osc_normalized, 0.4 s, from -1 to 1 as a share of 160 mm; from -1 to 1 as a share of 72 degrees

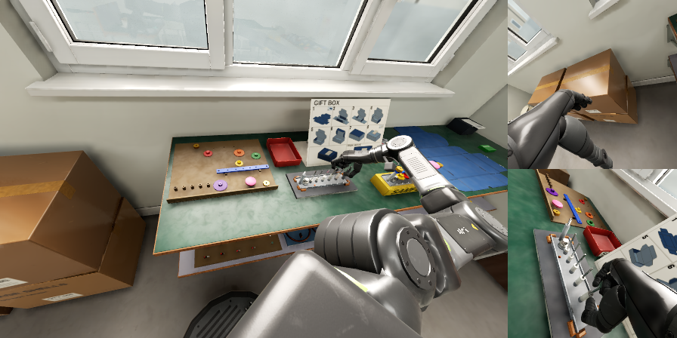R 159 -702 55, 7 8 -99, 98 20 9, 11, tips 17 28 106, 18 65 108, 6 43 73, -10 40 64, -22 40 57. L 450 241 249, 0 0 -100, -100 0 0, 96, tips 15 12 123, 21 -106 124, 4 -106 125, -13 -107 122, -28 -104 102. Base. Head -46 41. Camera 119 -62 561, 43 -54 -73, -71 -70 10

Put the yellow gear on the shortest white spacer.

[0.255, 0.178, 0.301, -0.002, -0.002, 0.027, 0.78, 0.000, 0.000, 0.000, 0.000, 0.000, 0.000, 0.000, 0.000, 0.000, 0.000, -0.001, 0.009, -0.002, -0.001, 0.007, -0.003, 0.002, 0.001, 0.000, 0.000, 0.000, -1.00, 0.000, 0.000, 0.000, 0.000, 0.000, 0.000, 0.000, 0.000, 0.000, 0.000, 0.000, 0.000, 0.000, 0.000, 0.000, 0.000, 0.000, 0.000, 0.000, 0.000]
